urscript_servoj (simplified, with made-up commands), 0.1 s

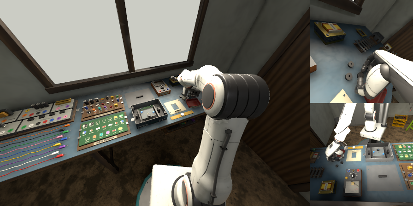R joints -2 19 103 -55 46 63, 690 -63 7, 0 0 -100, 71 -70 0, 9, tips 25 45 155, 25 88 156, 9 62 105, -14 57 94, -30 55 85. Torso joints 338. Base. Head 4 45. Camera 22 162 606, 70 5 -71, 8 -100 0
servoj([-0.0268, 0.3253, 1.7974, -0.9553, 0.7967, 1.1075])
rq_move(238)
set_thumb([0.025, 0.045, 0.155])
set_index([0.025, 0.088, 0.156])
set_middle([0.009, 0.062, 0.105])
set_ring([-0.014, 0.057, 0.094])
set_little([-0.030, 0.055, 0.085])
set_torso([0.338])
set_base([0.000, 0.000, 0.0000])
set_head([0.0755, 0.7941])

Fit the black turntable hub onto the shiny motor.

rq_move(242)
set_thumb([0.025, 0.044, 0.155])
set_index([0.025, 0.086, 0.156])
set_ring([-0.014, 0.058, 0.093])
set_little([-0.030, 0.055, 0.084])
set_head([0.0768, 0.7939])
